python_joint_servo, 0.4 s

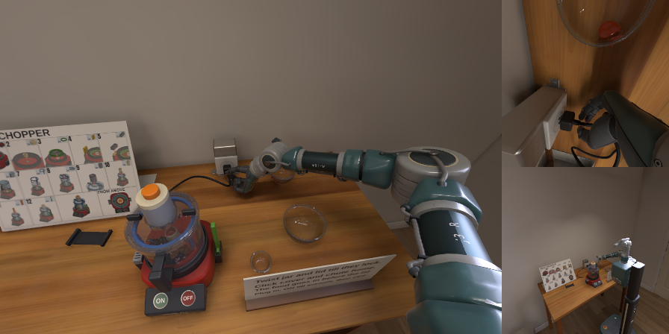R joints 86 39 -104 88 -84 35 -17, 648 -13 59, 49 84 -24, -10 -22 -97, 11, tips 15 35 123, 23 59 125, 6 62 124, -10 40 65, -21 39 59. Torso joints 686. Base. Camera 137 -16 555, 74 -11 -67, -15 -99 0
arm.servo_j([1.497, 0.683, -1.810, 1.539, -1.461, 0.618, -0.288])
arm.gripper.move(0.011)
arm.move_thumb(0.015, 0.035, 0.123)
arm.move_index(0.023, 0.059, 0.125)
arm.move_middle(0.006, 0.062, 0.124)
arm.move_ring(-0.010, 0.040, 0.065)
arm.move_little(-0.021, 0.039, 0.059)
torso.move(0.686)
base.move(0.000, 0.000, 0.000)

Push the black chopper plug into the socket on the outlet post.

arm.servo_j([1.665, 0.535, -1.962, 1.614, -1.803, 0.827, 0.360])
arm.gripper.move(0.013)
arm.move_thumb(0.015, 0.032, 0.124)
arm.move_index(0.024, 0.062, 0.125)
arm.move_ring(-0.010, 0.040, 0.066)
arm.move_little(-0.020, 0.039, 0.059)
